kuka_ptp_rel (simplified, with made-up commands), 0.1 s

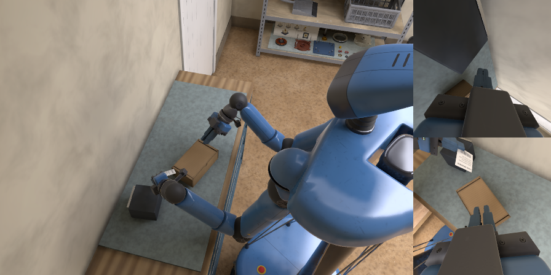R joints -26 30 106 32 -103 -35, 534 132 172, 17 66 -73, 97 -22 3, 10. L joints 36 11 122 32 -91 61, 546 404 126, 77 -10 -63, 63 -7 77, 0. Torso joints 544. Base. Camera -142 754 1336, 46 -43 -78, -68 -74 0

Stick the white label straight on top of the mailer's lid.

L: PTP_REL {A1 -5.06, A2 -2.99, A3 4.08, A4 -8.21, A5 2.36, A6 4.04}
L: GRIP(0.3)
